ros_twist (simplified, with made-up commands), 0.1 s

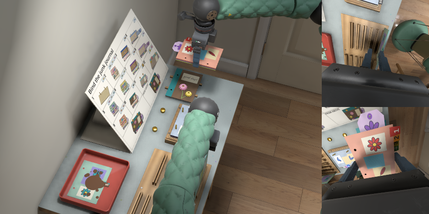R 754 -284 186, 0 0 -100, 17 -99 0, 101. L 588 78 143, 1 0 -100, -99 -17 -1, 20. Base. Camera 275 971 1524, 28 -56 -78, -88 -48 3

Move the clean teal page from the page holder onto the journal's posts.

right_twist: {linear: {x: 0.000, y: 0.000, z: 0.000}, angular: {x: 0.00, y: 0.00, z: 0.00}}
right_gripper: {position: 0.091}
left_twist: {linear: {x: -0.052, y: -0.022, z: -0.066}, angular: {x: 0.00, y: 0.00, z: 0.00}}
left_gripper: {position: 0.019}
cmd_vel: {linear: {x: 0.000, y: 0.000}, angular: {z: 0.00}}
